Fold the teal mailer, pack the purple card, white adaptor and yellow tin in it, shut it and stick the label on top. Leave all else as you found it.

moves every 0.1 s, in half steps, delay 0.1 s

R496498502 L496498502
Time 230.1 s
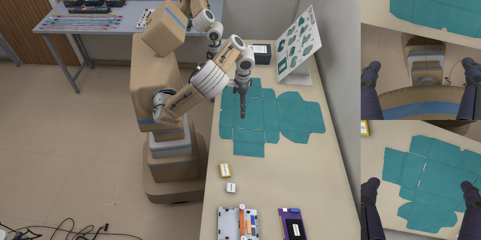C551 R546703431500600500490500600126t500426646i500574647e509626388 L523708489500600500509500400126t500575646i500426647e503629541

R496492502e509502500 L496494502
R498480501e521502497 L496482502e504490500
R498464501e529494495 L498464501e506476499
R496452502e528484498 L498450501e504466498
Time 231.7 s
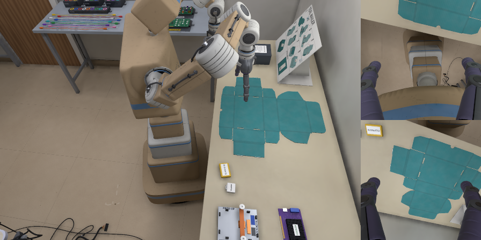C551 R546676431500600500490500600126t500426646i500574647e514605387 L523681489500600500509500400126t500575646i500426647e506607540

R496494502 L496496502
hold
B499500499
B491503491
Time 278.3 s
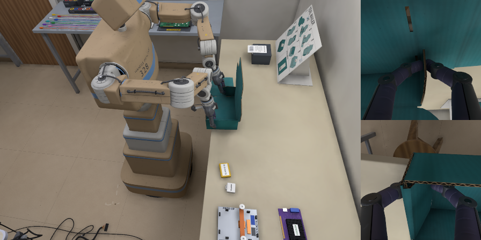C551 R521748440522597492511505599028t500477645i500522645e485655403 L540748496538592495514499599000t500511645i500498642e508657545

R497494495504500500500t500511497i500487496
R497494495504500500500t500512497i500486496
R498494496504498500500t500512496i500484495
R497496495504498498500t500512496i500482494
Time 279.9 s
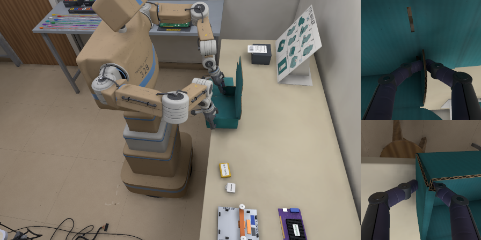C551 R521747438524596512510485598003t500490643i500510644e480655387 L540748496538592495514499599000t500511645i500498642e508658546

R498500505496500500500t500513495i500480490 L498500501t500493497i500507497
R498502505491498500500t500509497i500485493 L497498499499500503500t500501500i500499500
R498504505487498500500t500506498i500489495 L504494503495500503500t500503500i500497500
R498506505485498500500t500504498i500491496 L511490510490498502500t500499500i500500499
R498506505485498500500t500504498i500493497 L520484519485498500500t500501500i500499500
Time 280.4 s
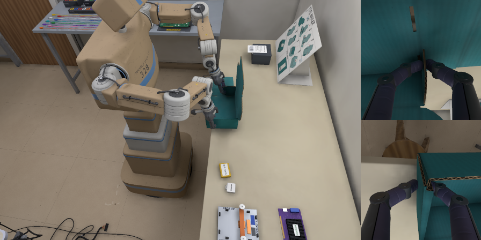C551 R521747438524597507509490599004t500489644i500510645e482655391 L540748496537593494514500599001t500514645i500497643e508658546

R499506503485498500500t500503499i500495498 L525478521482498500500t500503500i500497501
R498504501489498501500t500502499i500498499 L524478518481498502500t500509500i500486503
Rt500499500i500501500 L517482512480498505500t500506500i500488503
Rt500498500i500503500 L509488505485500505500t500508501i500485503
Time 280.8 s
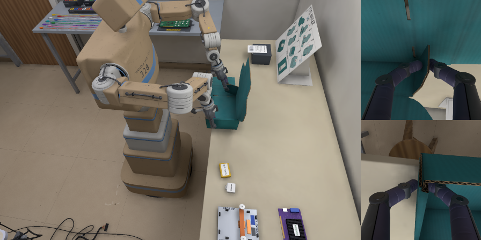C551 R521749438523597498508500600006t500489644i500510645e484655398 L545744499537592485512512599008t500518645i500493643e509657557

R497500499t500499500i500501500 L502490499488500503500e499494521
R504486498t500498500i500502500 L498492496492500502500t500506500i500491501e499494507
R510468498499502503500t500496500i500503500 L498492496492500502500i500494501e499502512
R517450499499498503500t500493501i500508501 L498492496493500503500t500505500i500493501
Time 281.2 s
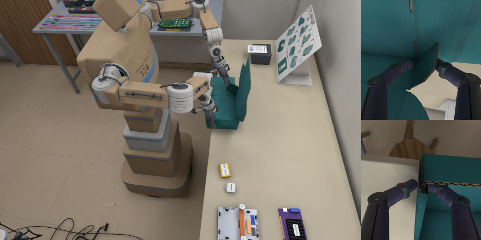C551 R522748438523597498508500600011t500486644i500513645e484653398 L547743499534591476511521597033t500527646i500478646e508656564

R523436502501494502500i500506501 L498490496493500503500t500504500i500494500
R520432506502484504500t500492501i500509501 L498492496493500503500t500504500i500494500
R517432512502476504500t500495501i500506501 L498492496493500503500t500504500
R517448527501472502500t500493501i500508501 L498494496495498503500i500497500
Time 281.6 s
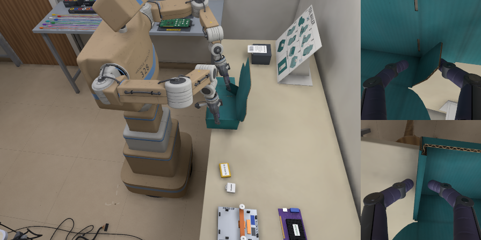C551 R526737439521598499503500600024t500479645i500520646e484647399 L547742498532590472511526596043t500531646i500472647e508657565

R521468545501472502500i500505501e508480549 L496494497495498503500i500498500
R524492557501472502500t500494500i500506500
R525512559500472500500
R522542552500474500500i500503500
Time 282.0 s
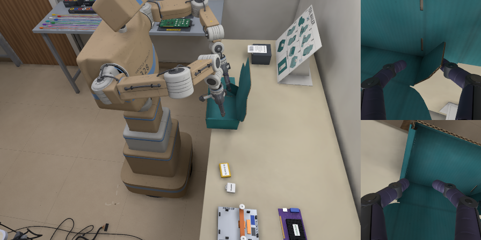C551 R531730447518598504483499599038t500472646i500527647e484643406 L547741498531590469509530595049t500534646i500469647e508657567

R517568536499476498500
R513578523499482498500
R508574512501488497500 Lt500502500i500498500
R503562505 L494496492498500501500
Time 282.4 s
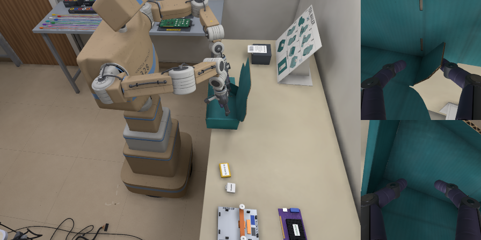C551 R535744456517598506466500594044t500470646i500530647e487654417 L547741498531590469509530595049t500534646i500469647e508657567

R498552501 L488494484496500502500t500504500i500496500
R496540497 L482492475495498503500
R496528497 L479490470493498503500t500504500i500496500
R496528497 L480492463491498504500
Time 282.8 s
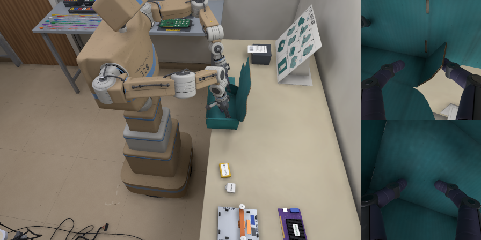C551 R536753456518598507465500594044t500470645i500530646e487659419 L544740494530589467508532594057t500538646i500465647e508657566

Rt500501501i500498501 L486492456488496503500t500502500
Rt500504500i500493500 L495492447482496504500
Rt500505500i500492500 L506492442477496507500
L520494444475498503500t500499500
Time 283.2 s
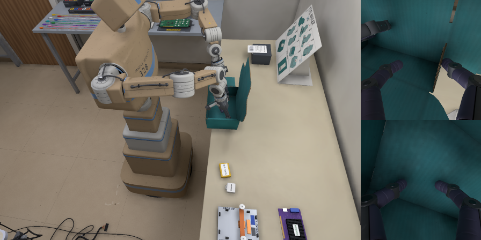C551 R536753456519598507465500594044t500470645i500530645e487659419 L542739486529587460505540591062t500542646i500463647e508659564

L529496449478500499500
L533500462485504496500t500498500
L530502475495506494500
L508500498t500498500
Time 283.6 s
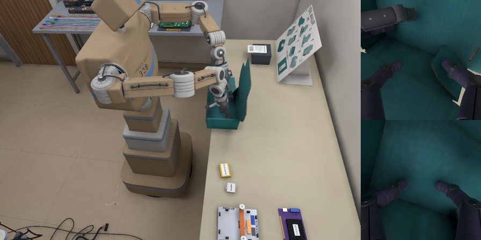C551 R536753456519598507465500594044t500470645i500530645e487659419 L548739476528580447506553584061t500541646i500463647e508665560

L482496524501500497500t500498500e499490527
L463492548502496499500
L454490561504494500500
L452492573504494500500
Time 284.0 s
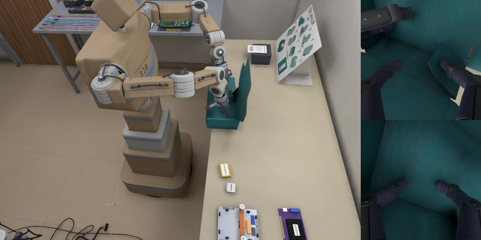C551 R536753456519598507465500594044t500470645i500530645e487659419 L544738482529581449506552585060t500539646i500463647e508663569

L456496576503494501500
L459498579504494503500t500499500
L459498579502494504500t500498500
L453500575503496505500
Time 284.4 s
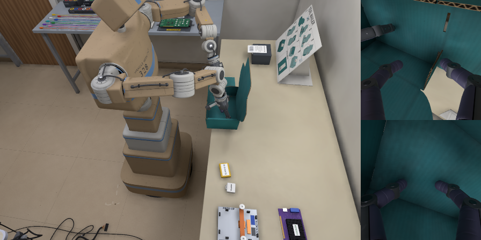C551 R536753456519598507465500594044t500470645i500530645e487659419 L537738495531582451502551586059t500539646i500463647e505662580

L443502566503496505500t500499500e471492565
L432502554502496504500e472492553
L425502544500496504500
L433500518498498505500
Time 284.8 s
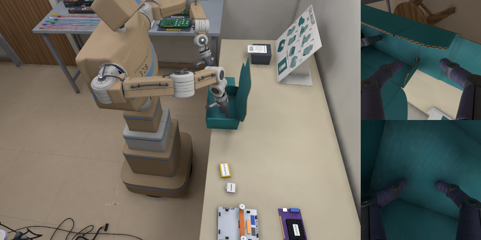C551 R536753456519598507465500594044t500470645i500530645e487659419 L524738510531583453498550587058t500538646i500463647e497661596

L448500489496498506500
L480498461496500506500
L509498449495504504500
L535498453499508503500
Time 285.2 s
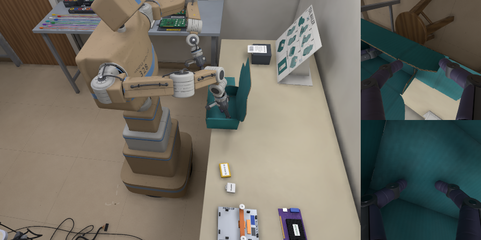C551 R536753456519598507465500594044t500470645i500530645e487659419 L515738509528583452495552585058t500538646i500463647e498663595

L550498461500508500500
L555498461500510500500
L545498455498512501500
L532498445496514500500
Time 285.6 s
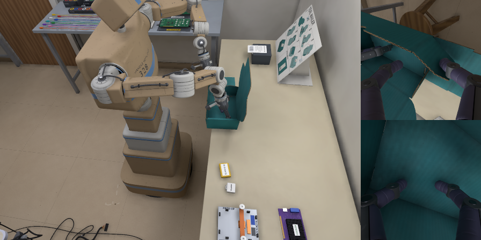C551 R536753456519598507465500594044t500470645i500530645e487659419 L525739499524583449500552585058t500538646i500463647e503663585

L520500438494514501500e517504452
L501502436497514504500e518500445
L487502433498512505500t500499500e517500446
L470502441501510506500
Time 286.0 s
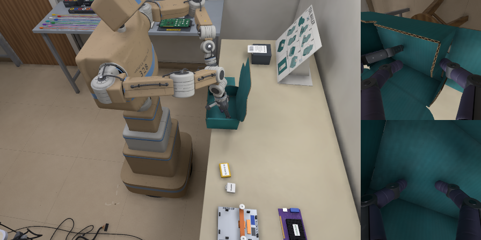C551 R536753456519598507465500594044t500470645i500530645e487659419 L528739489518582445507554584058t500538646i500463647e505663577

L459502451501510506500
L459498464502508508500
L463496478501504511500
L477496489t500498500
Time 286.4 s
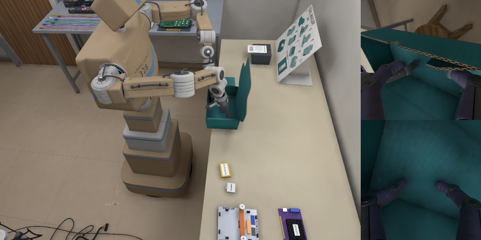C551 R536753456519598507465500594044t500470645i500530645e487659419 L520740478509583445510554583058t500538646i500463647e508664568

hold
hold
L509494514504504494500
L524490533506506484500
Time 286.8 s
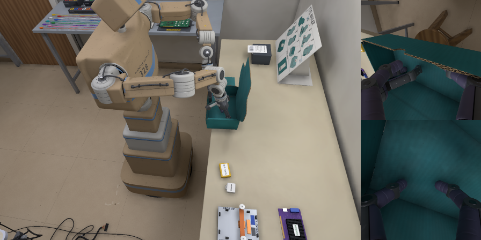C551 R536753456518598507465500594044t500470645i500530645e487659419 L519739477507583445509554583059t500539646i500463647e508664567

L538484557510508475500
L538480573512510470500
L519472584514510469500
L492472587515506471500t500503500i500498500e480464562
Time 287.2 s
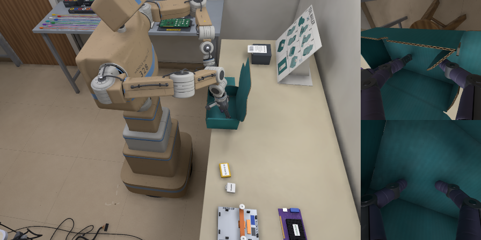C551 R536753456519598507465500594044t500470645i500530645e487659419 L525737488517585449522547586057t500536646i500463647e506660574

L478480585514502478500e479466558
L476490582514500482500t500505500i500496500e477482555
L475500583513498485500e473492555
L475508583512496488500t500505500i500495500
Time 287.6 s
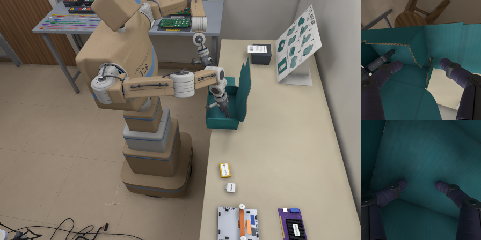C551 R536753456519598507465500594044t500470645i500530645e487659419 L523733508531585458532533589063t500540646i500461647e501654590

L475516583512494488500
L476522580512494488500t500503500i500496500
L479534578511492486500i500498500
L483546572511490486500
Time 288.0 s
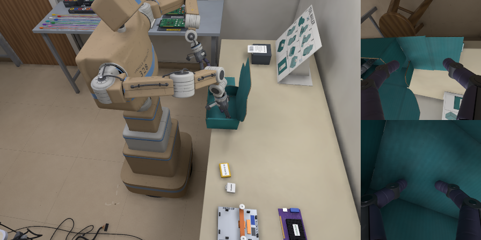C551 R536753456519598507465500594044t500470645i500530645e487659419 L518737525541585465531523592071t500544646i500457647e493658601

L488558565509488482500
L492568559509488481500
L494572545507488481500
L498570529505488482500
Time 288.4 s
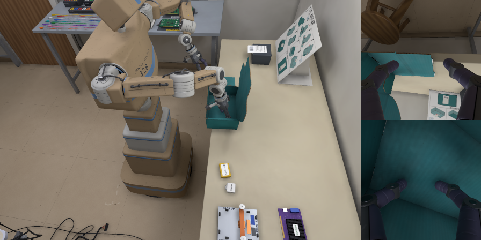C551 R536753456519598507465500594044t500470645i500530645e487659419 L516749538553581474525514596072t500545646i500456647e482671611

L505566515501488484500
L514562507500490485500
L530540497497492488500
R496526495501500502500 L543520489494494492500
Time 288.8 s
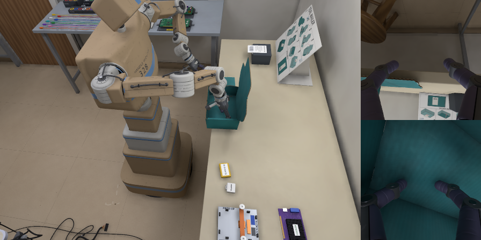C551 R536753456519598507465501594044t500470645i500530645e487659419 L517762542561577480520510598072t500545646i500456647e477683611

L549506486
L541496488496498497500
L524472495497498499500
L511448499495500503500
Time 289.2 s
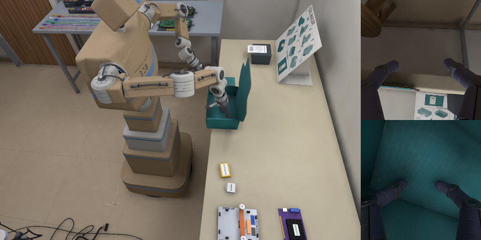C551 R536753456519598506465501594044t500470645i500530645e487659419 L526764540564574480517512598072t500545646i500456647e479684609

L504430500492504506500
L502424495489506510500
L501424484487506510500
L501426473487504510500
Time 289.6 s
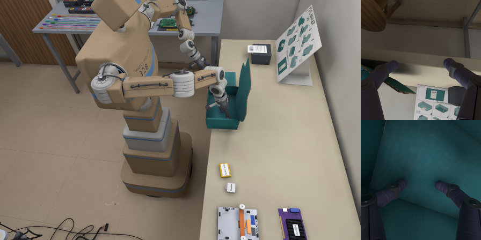C551 R536753456519598506465500594044t500470645i500530645e487659419 L527752540562574475519518597072t500545646i500456647e478677613

L500430462486506513500
L500436453485508516500
L501444445482508519500i500499500
L502452437484508523500
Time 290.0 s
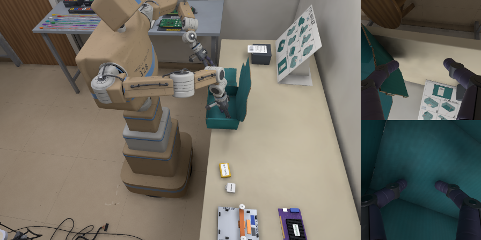C551 R536753456519598507465500594044t500470645i500530645e487659419 L526738532553577463521530593071t500545646i500457647e483667611

L500458429487508524500e547468458
L500464425493508523500i500498500e555466443
L501472422501506526500e564464424
L501476427507504525500e562466416
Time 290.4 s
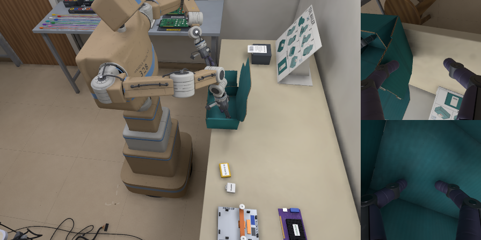C551 R536753456519598507465500594044t500470645i500530645e487659419 L526730518538581455520541589072t500545646i500457647e494660600

L499486452508500516500i500498500e541476441
hold
Li500498500
hold
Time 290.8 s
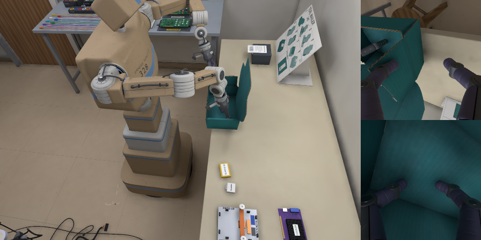C551 R536753456519598507465500594044t500470645i500530645e487659419 L526728510529586458517539591072t500545646i500456647e499657592

hold
hold
L500498496
L502500495
hold
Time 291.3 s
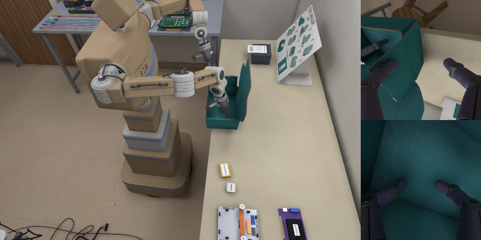C551 R536753456519598507465500594044t500470645i500530645e487659419 L526728510529586457517539590073t500545646i500455647e500657592

Li500499500
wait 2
L501496478505500515500i500501500
L503494459510498526500t500499500
L504502443510496522500t500496500i500506500
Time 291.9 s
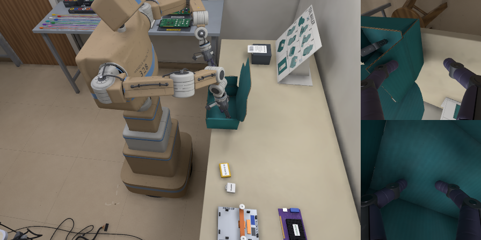C551 R536753456519598506465501594044t500470645i500530645e487659419 L526728509527587458516539591072t500545646i500456647e501657590

L505516440510498507500t500491499i500511499
L506532446513500499500t500486498i500515498
L505538454521500497500t500499500i500498501
L506538466527498496500t500503501i500492502
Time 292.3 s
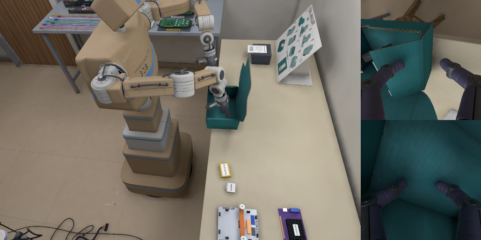C551 R536753456519598507465500594044t500470645i500530645e487659419 L528732497519592466511532594047t500534645i500470645e508656569

L506534475529498495500t500503501i500490502
L505530482529500495500i500493501
L502526486529500495500t500495500i500501501e498494410
L500524491526500494500t500495499i500510499e493484419
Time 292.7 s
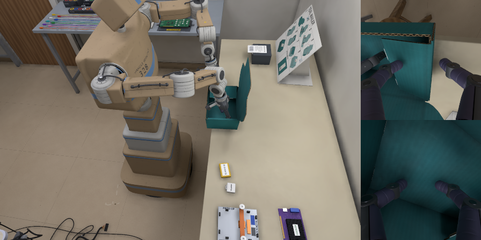C551 R536753456519598507465500594044t500470645i500530645e487659419 L529739493521596485512513598059t500537646i500462646e509655551

L502524495524500495500t500488498i500522496e489486425
L504522500518500496500t500492499i500517497e491496447
L504520503514500498500t500500501i500505499
L502518504510500498500t500495500i500506500
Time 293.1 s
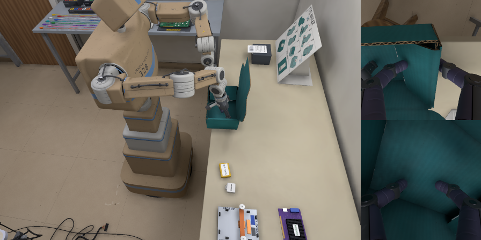C551 R536753456519598507465500594044t500470645i500530645e487659419 L530744492524597499512498599037t500529645i500475645e507654539

L502516504508500498500
L500512504
L500508504t500496499i500506499
L502506504t500495499i500506499
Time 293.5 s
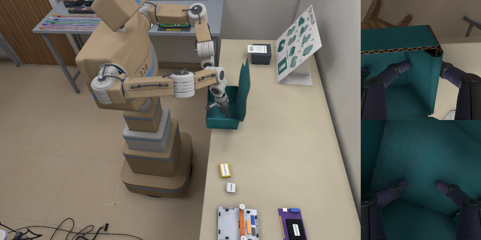C551 R536753456519598507465500594044t500470645i500530645e487659419 L530747493525597503512493599031t500526645i500478645e506655537

L502504504t500495499i500506499
L502500504t500495499i500506499
L500498504498500501500t500494499i500507499
L501498506496500500500t500494499i500509498
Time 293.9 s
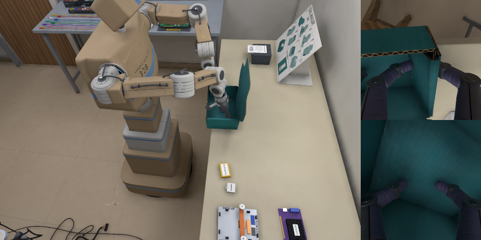C551 R536753456519598507465500594044t500470645i500530645e487659419 L530748494525597503512493599024t500522645i500481644e506656537

L501496506496500500500t500493498i500511497
L501496506496500500500t500493498i500513496
L501496506t500492498i500513495
L501494506496500500500t500492498i500515495
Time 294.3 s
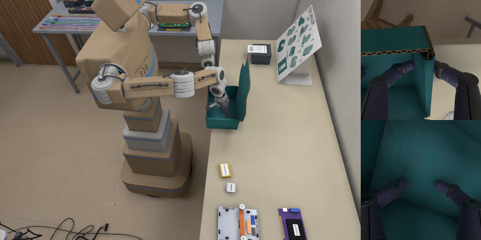C551 R536753456519598507465500594044t500470645i500530645e487659419 L530747495525597500512497599017t500518644i500484645e507656541

L501494506t500492498i500517494
L502494508496500502500t500492497i500519492
L502494508496500502500t500491497i500522491
L502494508494498501500t500490497i500524490
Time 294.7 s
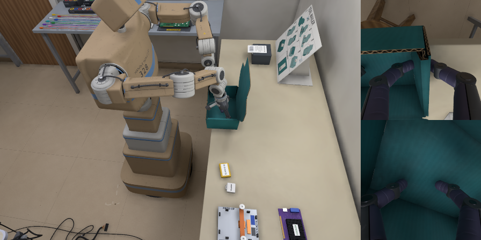C551 R536753456519598507465500594044t500470645i500531645e487659419 L531747496524597497512500599015t500515644i500483645e508656545

L501492506489498501500i500525489
R495526498 L501492506485500500500t500489496i500526488
L501490506485500500500t500487495i500526487
L500490504485500500500t500486494i500526486
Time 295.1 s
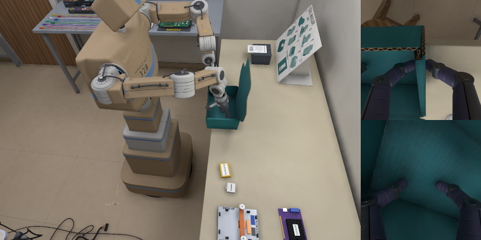C551 R536753456519598507465500594044t500470645i500531645e487659419 L531747496523597491512506599008t500513644i500488645e508656550

L501488502486500502500t500486494i500525487
Lt500485493i500526485
L500490500496500500500t500484492i500528484
Lt500482491i500529482
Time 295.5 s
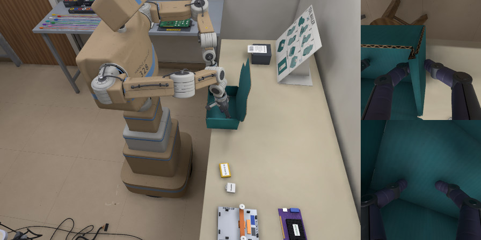C551 R536753456519598507465500594044t500470645i500530645e487659419 L531747496522596483511515598004t500511644i500491645e509657556

Li500530481
R495524498 Lt500481491
R496514497500508500500t500502501i500495501 L500494500504500500500t500486494i500524486
R501502497499516498500t500498501i500500501 L499498498511500499500t500490496i500520490
R508494498505522496500t500495501i500504502 L497500499514500498500t500492497i500516492
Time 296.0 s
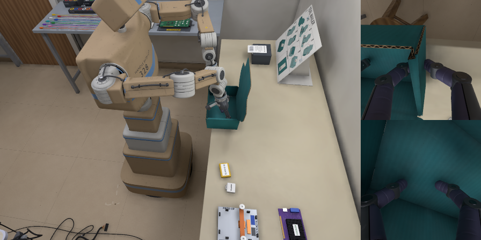C551 R536753456519598506468501595041t500471645i500529645e487659420 L531747496522596484512513598003t500511645i500491645e509657554

R515488500511526490500t500494501i500506502 L496504497516500497500t500496499i500512495
R518486500515530489500t500494501i500506501 L495508498514500498500t500499500i500506498
R521488501517530485500t500498500i500503500 L495510498514500498500
R521494503517526485500i500501500e498508472 Li500506497
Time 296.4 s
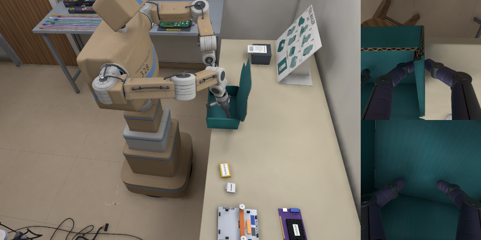C551 R540751456525597508484496599052t500465646i500533647e487660417 L531747496524597493512504599005t500512645i500491645e508656548

R523496502519526484500t500501500e499508474 Lt500496499i500507497
R524496504517526485500e496512478
R522498505517524485500 Lt500495498
R519498502515520489500 Lt500496498i500506498
